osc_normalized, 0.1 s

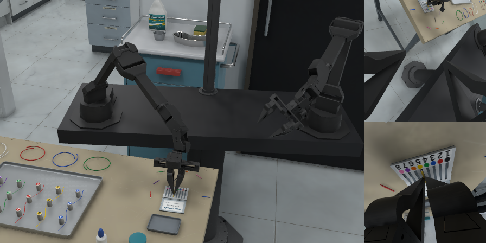R 488 -124 19, 43 -6 -90, 11 99 -1, 2. L 312 185 170, 17 -70 -70, -78 -53 34, 66. Camera 1564 -88 953, -85 -1 -52, -3 100 3

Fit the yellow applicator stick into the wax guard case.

[0.000, 0.000, 0.000, 0.000, 0.000, 0.000, 0.49, 0.000, 0.000, 0.000, 0.000, 0.000, 0.000, -1.00]
